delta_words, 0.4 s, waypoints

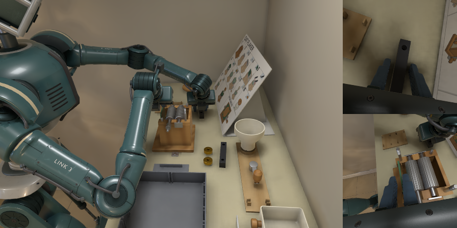R -74 447 803, 8 70 71, 99 0 -11, 12. L 80 600 1014, 1 82 57, 100 -2 0, 36. Base. Camera 618, -4 52 85, 100 8 0

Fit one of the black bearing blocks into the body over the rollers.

R left 1 down 1 tipaway 0 L right 0 tipaway 0 close 36 B500500500
